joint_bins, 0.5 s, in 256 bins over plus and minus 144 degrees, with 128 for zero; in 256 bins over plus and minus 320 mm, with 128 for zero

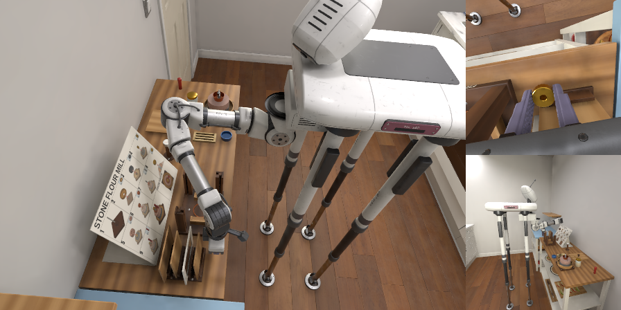R joints -1 101 -100 126 -87 76 -58, 421 346 88, 0 0 -100, -6 100 0, 28. Torso joints 658. Base. Camera 387 745 1073, 1 -63 -77, -100 -8 5

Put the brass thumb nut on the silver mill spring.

136 135 143 129 142 136 124 0 128 128 128 128
